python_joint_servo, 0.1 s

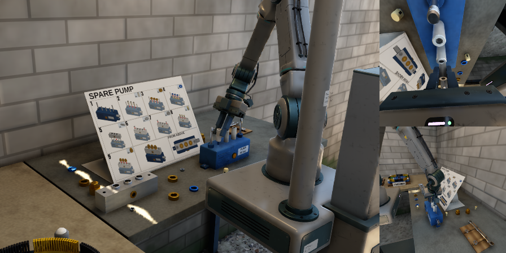R joints 35 28 13 125 27 47 -142, 415 -54 115, -7 49 -87, -99 -14 0, 16. Torso joints 577. Base. Camera -537 845 587, 74 -59 -33, -61 -79 4
arm.servo_j([0.616, 0.481, 0.231, 2.179, 0.469, 0.827, -2.483])
arm.gripper.move(0.016)
torso.move(0.577)
base.move(0.000, 0.000, 0.000)

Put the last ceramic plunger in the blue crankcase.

arm.servo_j([0.618, 0.512, 0.233, 2.183, 0.473, 0.793, -2.498])
arm.gripper.move(0.012)
